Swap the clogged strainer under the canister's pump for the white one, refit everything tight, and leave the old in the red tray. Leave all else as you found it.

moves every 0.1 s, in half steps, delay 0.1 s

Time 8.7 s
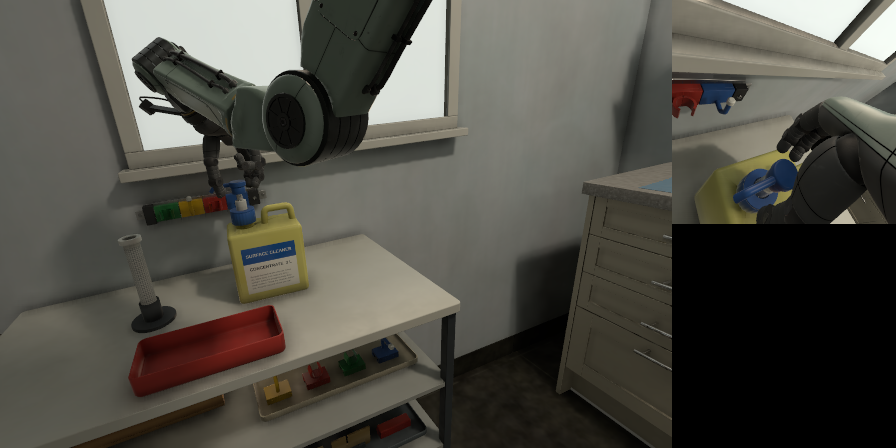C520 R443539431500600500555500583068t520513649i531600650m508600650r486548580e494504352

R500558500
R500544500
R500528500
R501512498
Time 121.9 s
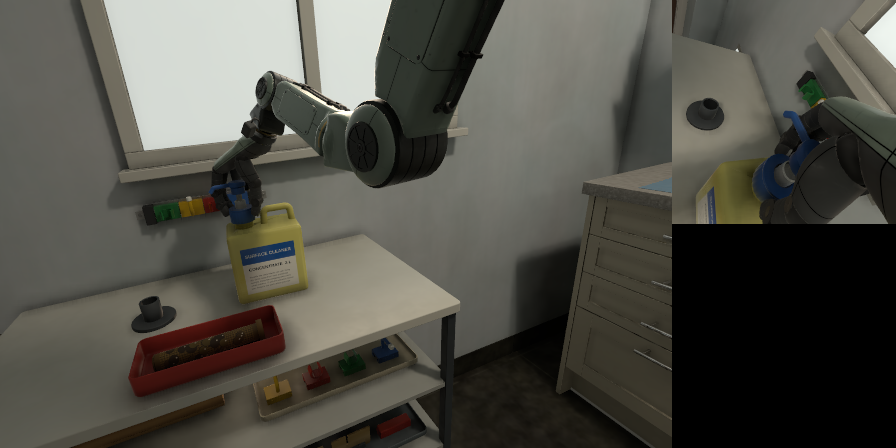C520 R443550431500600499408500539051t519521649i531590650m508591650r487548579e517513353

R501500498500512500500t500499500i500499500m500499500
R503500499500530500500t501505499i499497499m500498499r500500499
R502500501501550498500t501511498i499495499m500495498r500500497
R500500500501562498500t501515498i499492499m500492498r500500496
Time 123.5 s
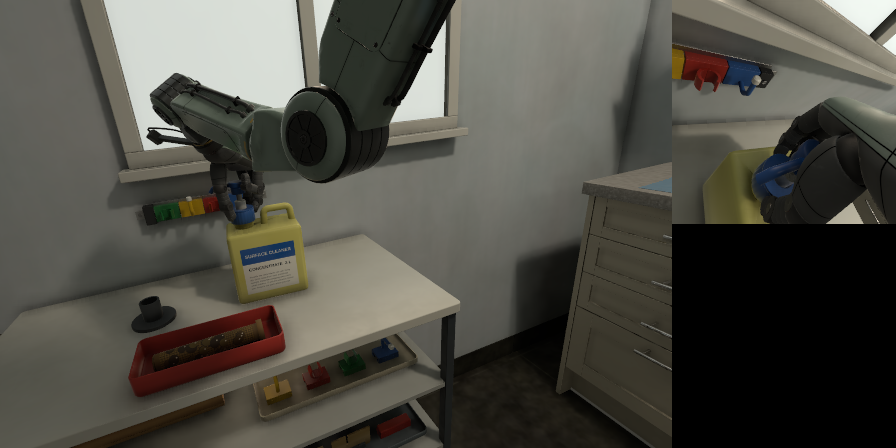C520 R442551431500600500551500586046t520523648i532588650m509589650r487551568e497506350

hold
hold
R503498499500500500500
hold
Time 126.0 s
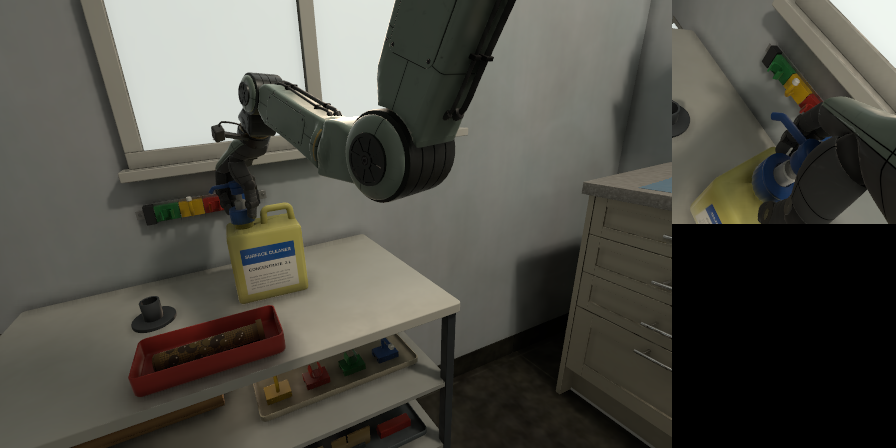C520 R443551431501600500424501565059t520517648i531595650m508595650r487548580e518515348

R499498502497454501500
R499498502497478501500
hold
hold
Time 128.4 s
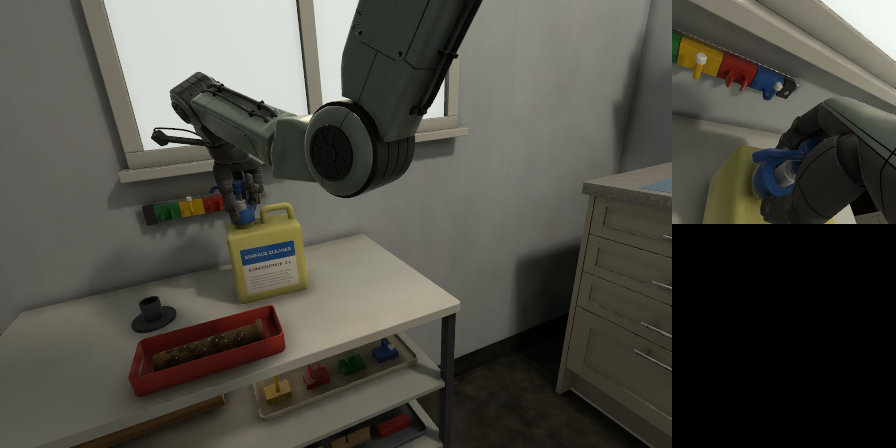C520 R443551431500600500522500598046t520523649i531588650m508589650r487550569e505511346

R503500499501548498500r500501499
R501500498501524498500
hold
R503500499498500499500
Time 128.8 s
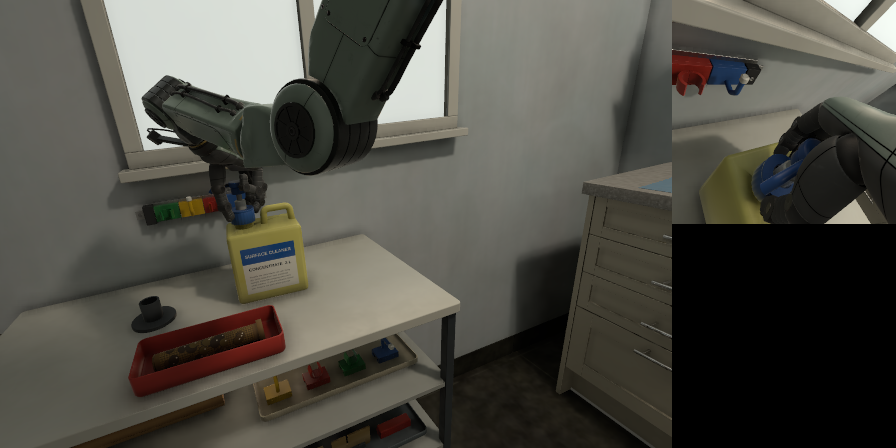C520 R443551431500600501555500584046t520523649i531588650m508588650r487551567e497506350

hold
R502500501500500500500
R500500500
hold
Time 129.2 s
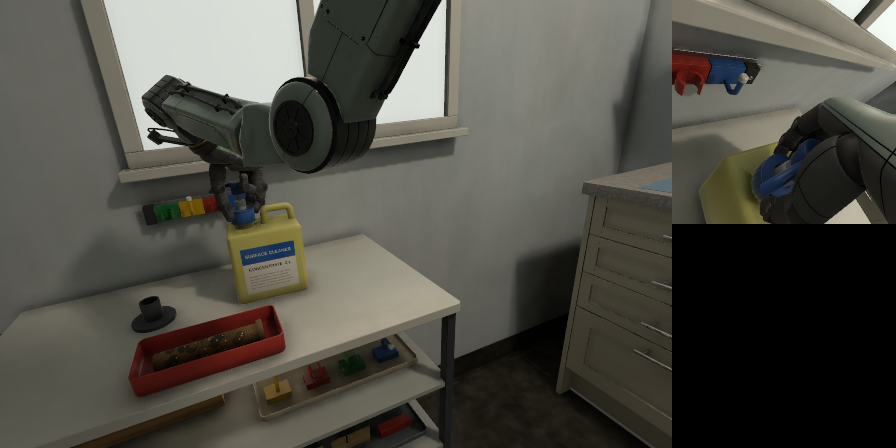C520 R443551431500600500555500583046t520523649i531588650m508588650r487551567e496506350

hold
hold
Rt500511498i499495499m500495499
R501500498500498500500t500503500i500498500m500499500
R503500499500494500500t500499500i500501500m500501500
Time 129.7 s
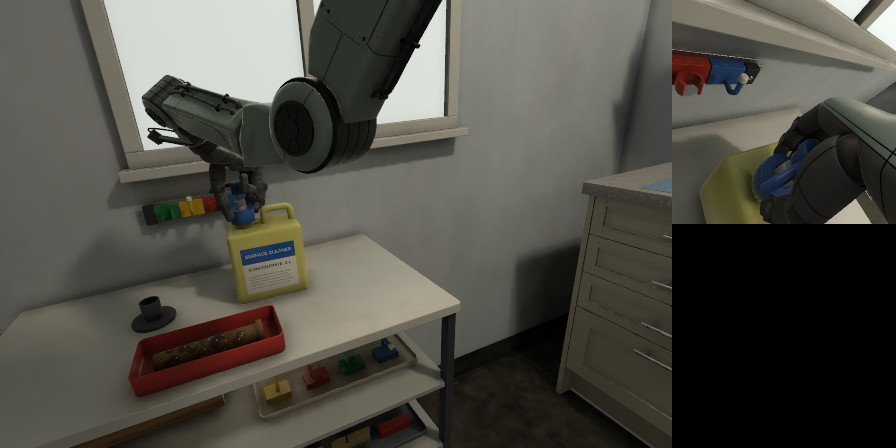C520 R443551431500600500555500583047t520523649i531588650m508589650r487551567e496506350

R502500501500494500500
R500500500500492500500t499499500i500501500m500501500
R500500500500488500500i500501500
R500500500500470500500t499497500i500503500m500504500
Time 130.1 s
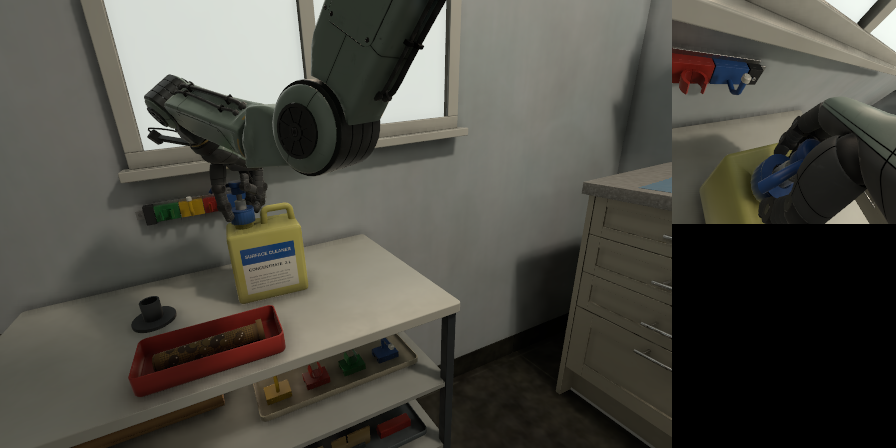C520 R443551431500600500550500587051t521521649i531590650m508590650r487551567e498507349

R500500500500448500500t499495500i500506500m500506500r500498504
R501500498500434500500i499504500m500504500r500497507
R503500499502428501500t500499500r500498509
R500500500501428503500r500499507
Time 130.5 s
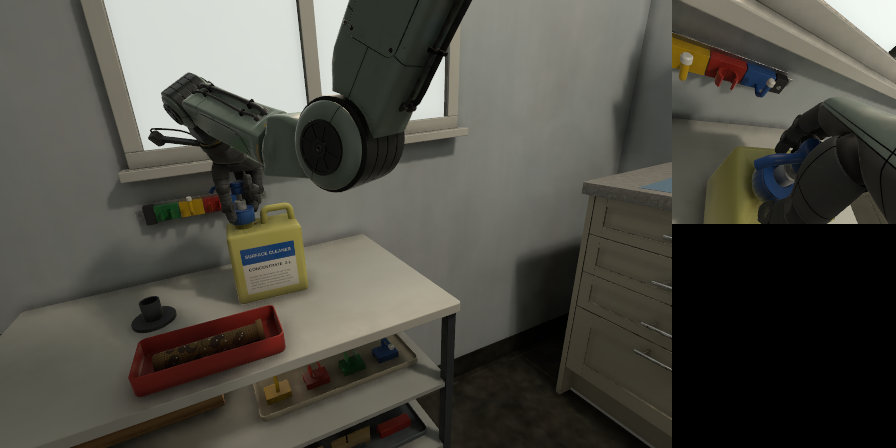C520 R443551431501600499512501599060t520516649i531595650m508595650r487549573e508513345

R499500502499430502500r500500505
R499498502499432502500
R500500500501434503500
R500500500501434503500r500500501
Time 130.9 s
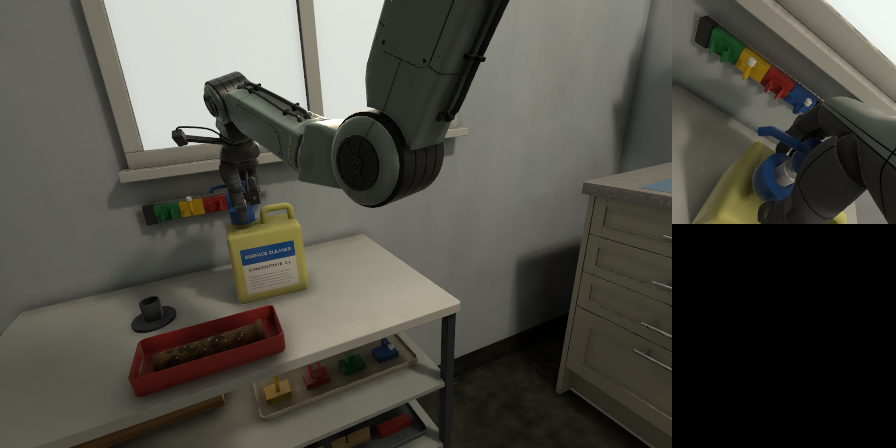C520 R443551431501600499466501594059t520517649i531595650m508595650r487548579e514515344

R502500501499436502500
R500498500499436502500
R500500500500438500500
R500500500500442500500
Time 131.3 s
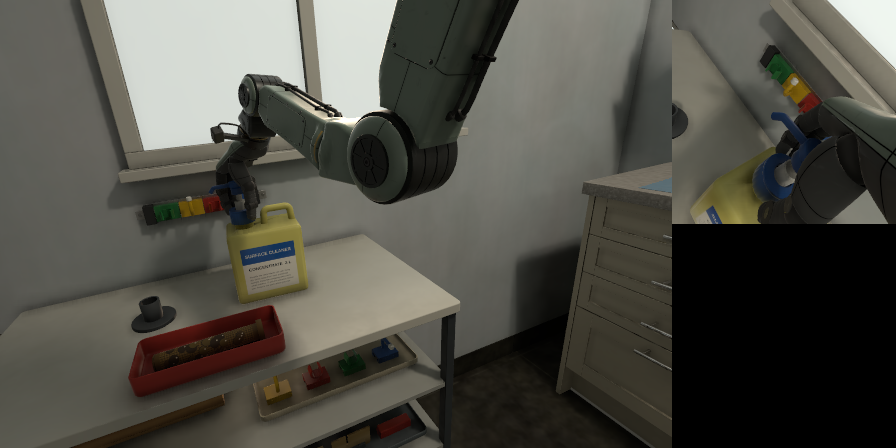C520 R443551431500600501421500562059t520517649i531595650m508595650r487548580e518515349

R499498502497450501500
R502500501497472501500
hold
R501500498
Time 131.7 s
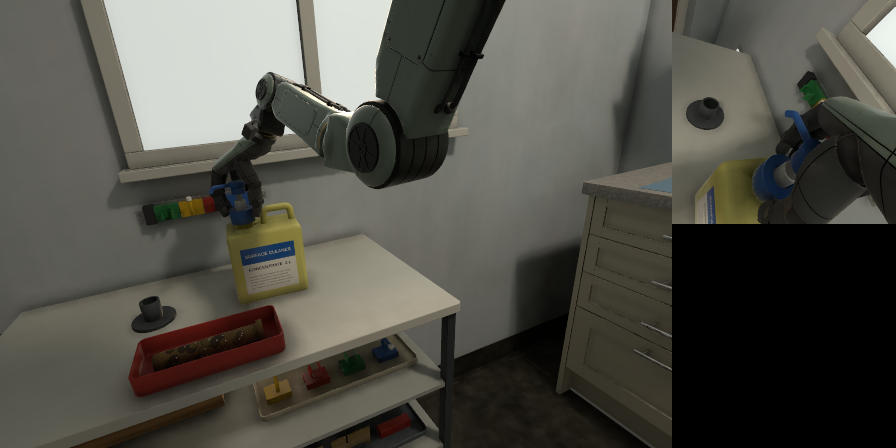C520 R443551431500600500407500536059t520517649i531595650m508595650r487548580e518513354

hold
Rt500503500i500497500m500497500
R500502500500502500500t500505500i500495500m500495500
R500502500500504500500t499505500i500495500m500495500
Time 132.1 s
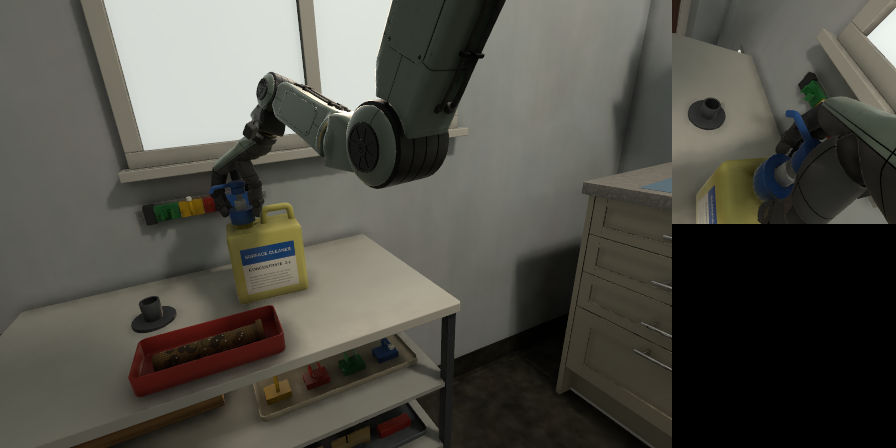C520 R443551431500600500407500537058t520518649i530594650m508595650r487548580e518513354

R500500500500504500500t499505500i500494500m500495500
R500500500500506500500t500504500i500499500m500499500
R500500500500508500500t500503499i500498499m500498499
R500500500500516500500t501509498i500495499m500495498r500500497
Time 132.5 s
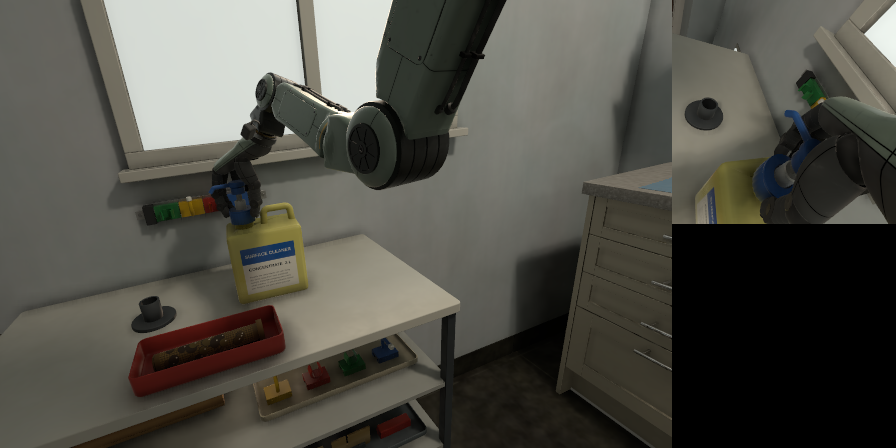C520 R443551431499600500408500540049t519522649i531590650m508590650r487548580e518513353

R500500500500534500500t502514497i499492499m499492498r500500496
R500498500501552498500t502515498i499492499
R501498498501562498500t501515498i499491499m500492499r500500497
R500498500500564500500m500492498r500500497
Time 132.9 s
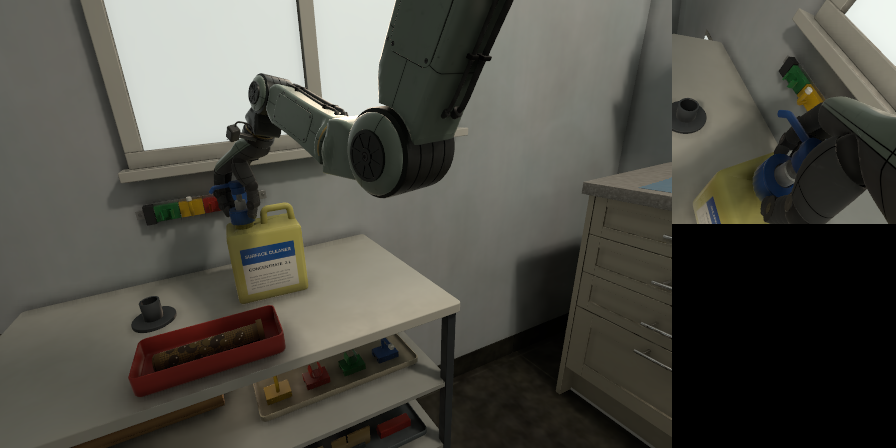C520 R443551431500600500425500566047t520524649i531589650m508589650r487548576e518515347

R500500500500564500500r500500497
R500500500501564498500t501515497r500501497
R501500498501564498500r500501497
R503500499501566498500
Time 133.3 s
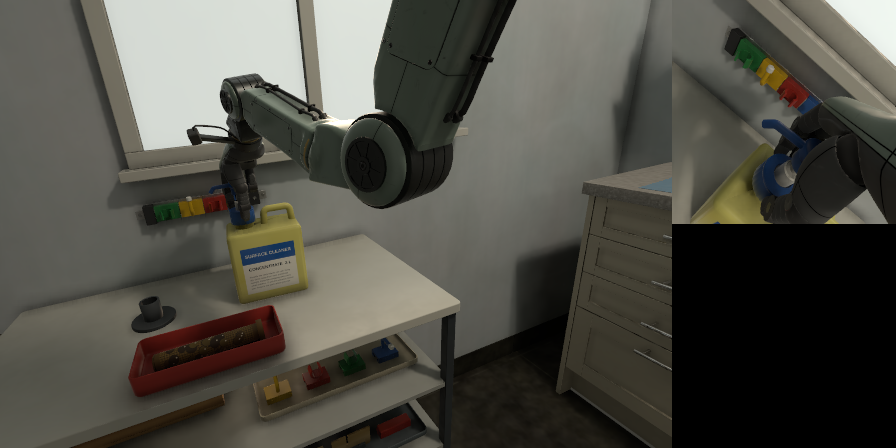C520 R442551431500600500464500593047t520523649i531589650m508589650r487549572e514515344

R502500501501568498500r500501497
R502500501500572500500
R503500499500574500500
R500500500499572497500r500502499
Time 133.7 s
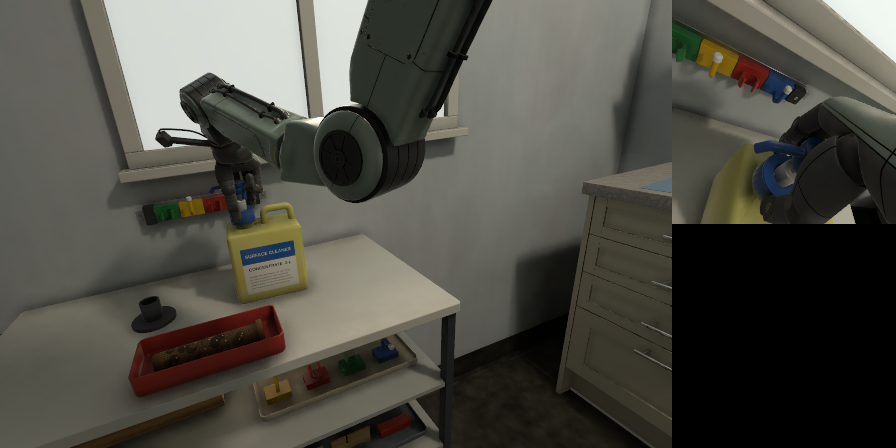C520 R443552431499600500510500600047t520523649i531589650m508589650r487550569e507513345

R500500500499564497500
R503498499500546500500
R503498499500522500500
hold
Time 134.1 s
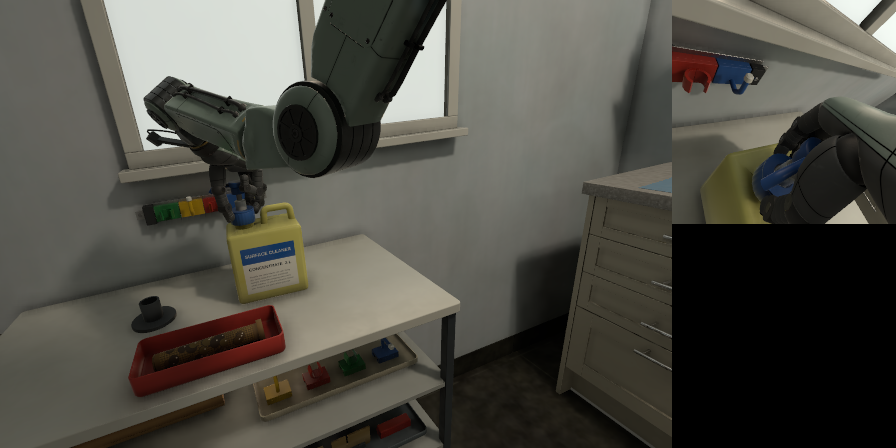C520 R442552431500600500555500584047t521523649i531589650m508589650r487552568e496506350

hold
R503498499500500500500
hold
hold
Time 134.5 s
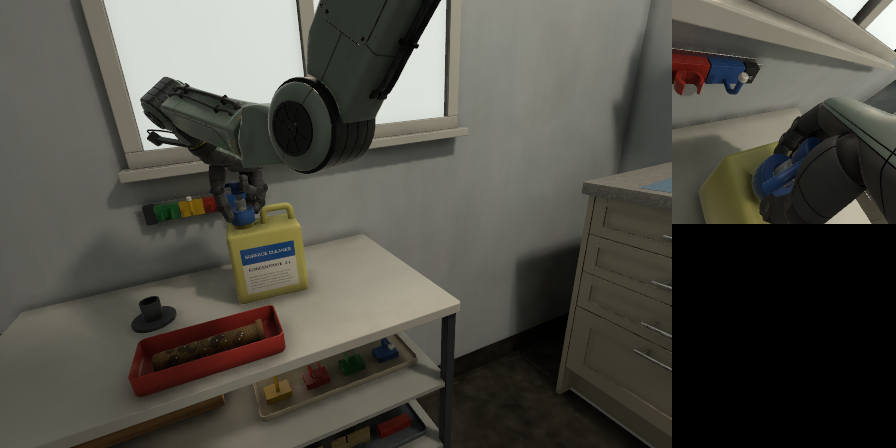C520 R442552431500600501556499583047t521523649i531589650m508589650r487552568e496506350

Rt498515497
Rt498514498i499492499m500494499
Rt499506499i499497499m500497499
R503498499498496499500t501500500i500501500m500500499
R503500499497494501500t500499500m500501500
R502498501499492502500
R500498500500492500500t499499500i500501500m500501500
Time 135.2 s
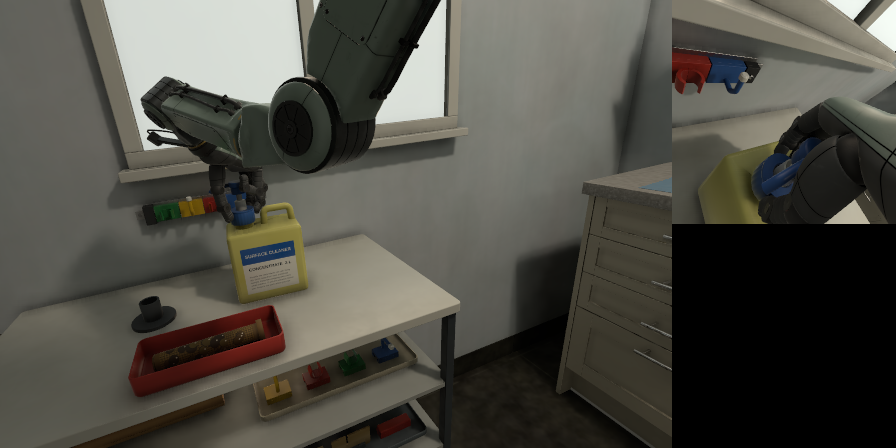C520 R443552431500600500554500584050t522521649i531590650m508590650r487552568e497506350

R500500500500490500500t499499500i500502500m500502500
R500500500500474500500t499495500i500507500m500505500r500499502
R500500500500454500500t499496500i499505500r500498506
R500500500499438502500i499502500r500499506
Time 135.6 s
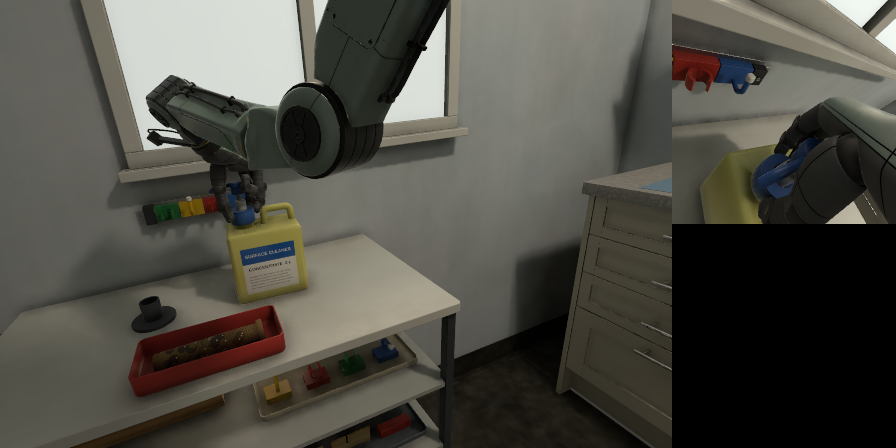C520 R443552431501600500545500589055t521519649i531593650m508592650r487552568e499508349

R500500500499430502500r500499506
R500500500502426501500t499500500r500499505
R500500500502428501500r500498505
R500500500499430502500
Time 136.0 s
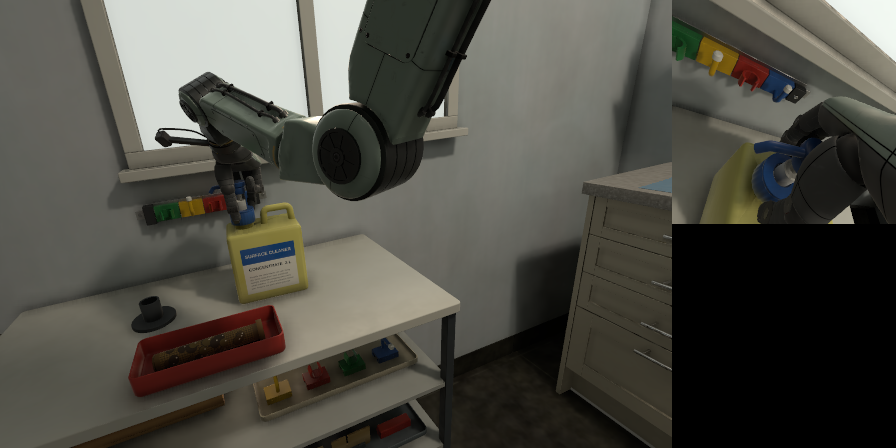C520 R443552431501600500489500599060t520517649i531596650m508595650r487549577e512515344

R500500500499432502500
R502498501499436502500
R502500501499436502500
R499500502499436502500
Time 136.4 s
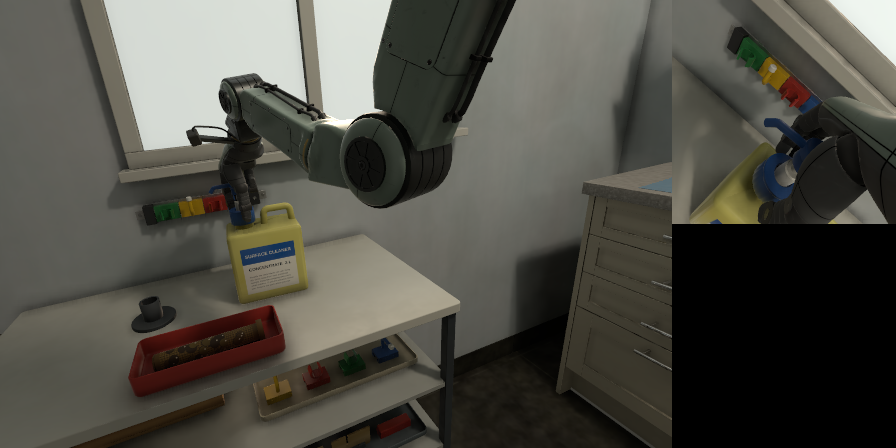C520 R443551431501600500442501581060t520517649i531595650m508595650r487548579e517516346

R499500502499436502500
R500500500499440502500
R500498500499446502500
R502498501497466501500
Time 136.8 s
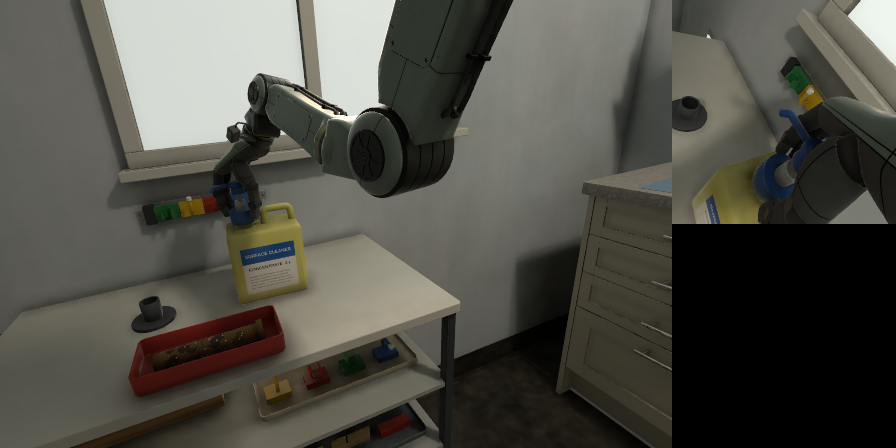C520 R443552431500600501414500550060t519517649i531595650m508595650r487548579e518514350

hold
hold
hold
R498500499500502500500t500502500i500498500m500499500
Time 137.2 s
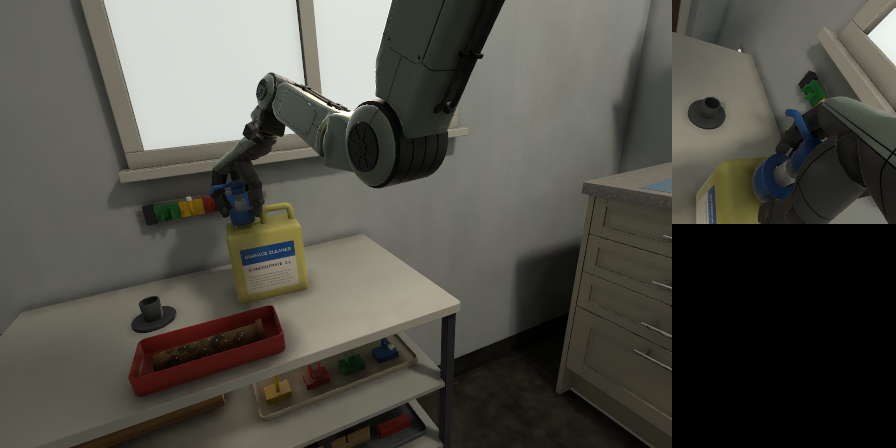C520 R443551431500600500407500537060t519517649i531595650m508595650r487548579e517513354

R500502500500504500500t500505500i500495500m500495500
R500502500500506500500t500505500i500494500
R500500500500508500500t500505500i500494500m500495500
R500500500500510500500t500504500i500494500m499500500
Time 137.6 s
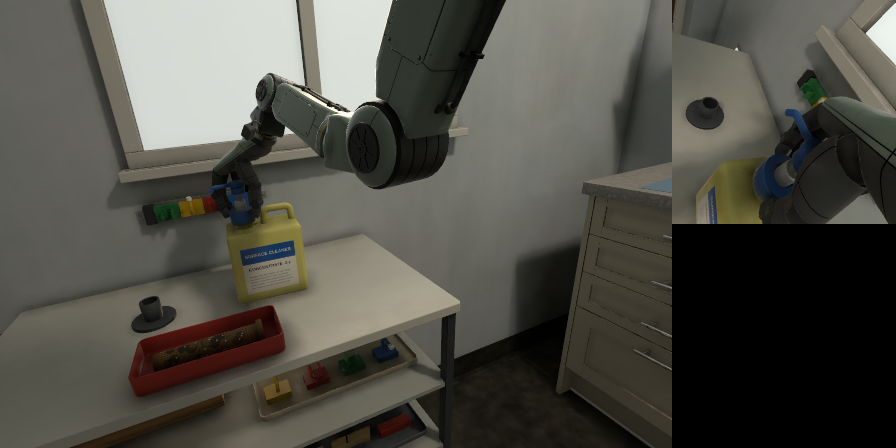C520 R443552431500600500408500539052t520521649i531591650m508591650r487548579e518513353

R500500500500514500500t500500499i500498500m500499500
R500500500501534498500t501511498i499494498m500494498r500500499
R500500500501556498500t502523495i499488497m500489497r500500496
R501498498502564501500t503530492i498484496m499486496
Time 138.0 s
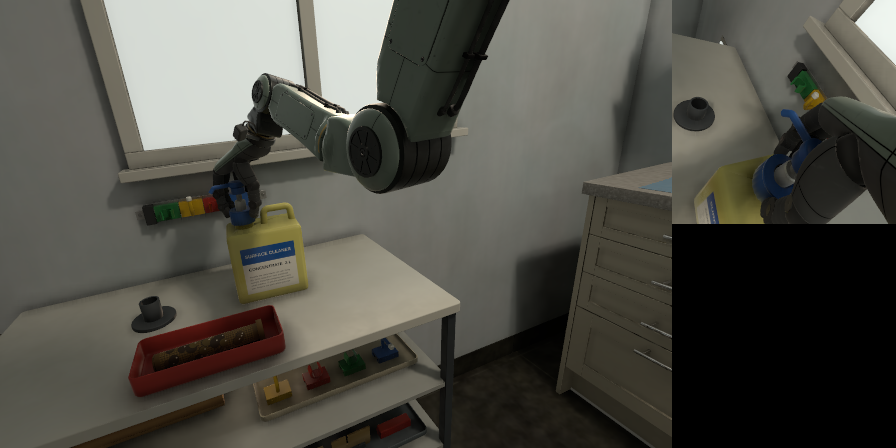C520 R443552431500600499415500553048t519522648i531589650m508590650r487548579e518514351

R501498498502564501500t503529493r500500496
R500498500501564498500t503529493i498483496m500486496r500500497
R500498500501564498500r500500497
R502498501500560500500r500501497
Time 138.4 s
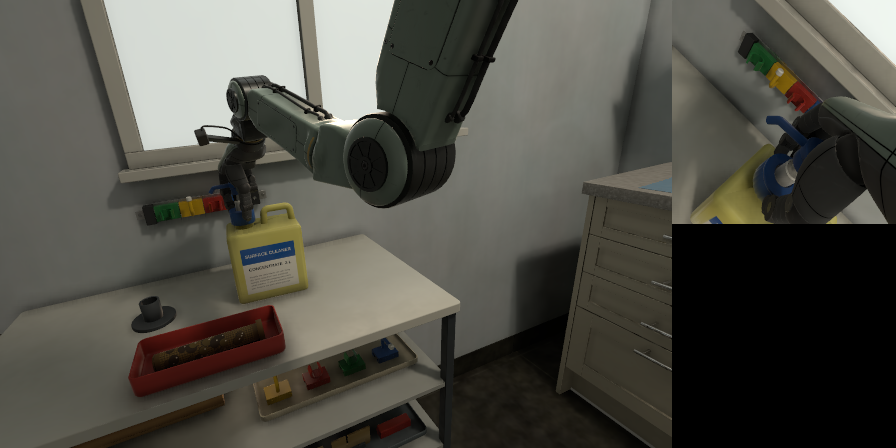C520 R442552431500600500455500589045t519524648i531588650m508589649r487548574e515516344

R502498501500554500500
R502498501501548498500r500501497
R502498501501544498500
R503498499500544500500t505529492r500501497
